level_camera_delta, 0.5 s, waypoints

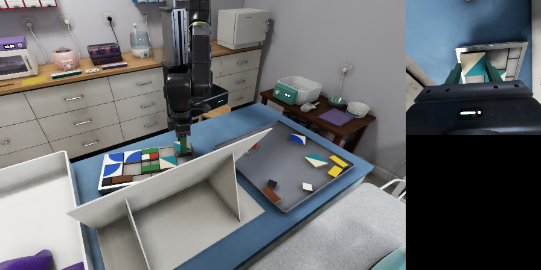R -72 492 625, 0 100 0, 23 0 -97, 56. Base. Camera 541, 0 58 81, 100 -1 0

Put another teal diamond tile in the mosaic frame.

R500508500500500500496 B500500500
